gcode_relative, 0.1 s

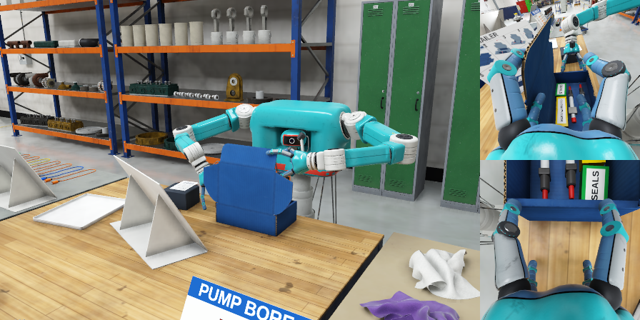R 486 -135 857, 0 57 -82, 72 -57 -40, 126, tips 0 -73 123, 74 0 122, 0 72 123, -73 0 123. L 519 132 1045, 6 -98 -18, -79 -16 59, 85, tips 0 52 123, 59 0 122, 0 -47 124, -52 0 123. Base. Camera 1796 787 1454, -82 -51 -26, -53 85 -2

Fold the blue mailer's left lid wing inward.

T1 G91 G1 X0.0 Y0.0 Z0.0 A0.0 B0.0 C0.0 S120.0
T1 M100 (thumb) 0.0 1.4 0.4
T1 M100 (index) -0.3 0.0 0.9
T2 G91 G1 X-2.1 Y-0.4 Z-8.1 A0.3 B-5.7 C1.3 S92.0
T2 M100 (index) -2.4 0.0 0.4
T2 M100 (middle) 0.0 -1.2 0.1
